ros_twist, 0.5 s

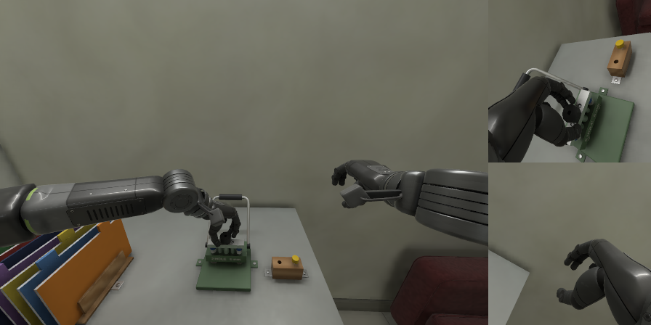R 542 -232 273, 56 -2 -83, 83 -2 56, 42, tips 15 18 124, 24 76 125, 6 75 125, -10 40 66, -21 39 60. L 551 67 112, -1 1 -100, -75 66 1, 37, tips 15 -21 124, 24 -73 125, 6 -73 125, -10 -40 62, -22 -40 54. Base. Camera 188 2 486, 93 2 -36, 2 -100 0

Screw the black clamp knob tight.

right_twist: {linear: {x: 0.000, y: 0.000, z: 0.000}, angular: {x: 0.00, y: 0.00, z: 0.00}}
right_gripper: {position: 0.042}
right_thumb: {thumb_x: 0.000, thumb_y: 0.000, thumb_z: 0.000}
right_index: {index_x: 0.000, index_y: 0.000, index_z: 0.000}
right_middle: {middle_x: 0.000, middle_y: 0.000, middle_z: 0.000}
right_ring: {ring_x: 0.000, ring_y: 0.000, ring_z: 0.000}
right_little: {little_x: 0.000, little_y: 0.000, little_z: 0.000}
left_twist: {linear: {x: 0.000, y: -0.004, z: 0.000}, angular: {x: 0.01, y: -0.01, z: 1.77}}
left_gripper: {position: 0.038}
left_thumb: {thumb_x: 0.000, thumb_y: 0.001, thumb_z: 0.002}
left_index: {index_x: -0.002, index_y: 0.000, index_z: 0.000}
left_middle: {middle_x: 0.000, middle_y: 0.000, middle_z: 0.000}
left_ring: {ring_x: 0.000, ring_y: 0.000, ring_z: 0.002}
left_little: {little_x: 0.000, little_y: 0.001, little_z: 0.006}
cmd_vel: {linear: {x: 0.000, y: 0.000}, angular: {z: 0.000}}
